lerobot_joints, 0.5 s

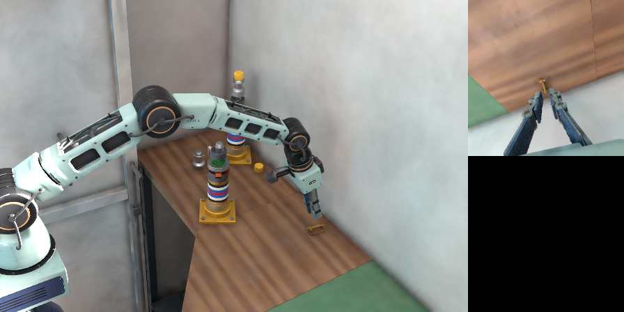R joints 9 59 -6 56 8 46 -7, 769 -138 80, 33 -4 -94, 14 99 0, 18. Torso joints 332. Base. Camera -78 -1026 1092, 45 69 -57, 85 -52 4
{"j1.pos": 8.5, "j2.pos": 59.2, "j3.pos": -5.6, "j4.pos": 56.0, "j5.pos": 8.2, "j6.pos": 45.7, "j7.pos": -7.1, "grip.pos": 13, "t1.pos": 331.7, "forward.pos": 0.0, "left.pos": 0.0, "turn_left.pos": 0.0}

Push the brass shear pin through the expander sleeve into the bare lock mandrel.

{"j1.pos": 8.6, "j2.pos": 61.3, "j3.pos": -5.9, "j4.pos": 52.9, "j5.pos": 8.1, "j6.pos": 46.4, "j7.pos": -6.3, "grip.pos": 13, "t1.pos": 331.7, "forward.pos": 0.1, "left.pos": 0.0, "turn_left.pos": 0.0}
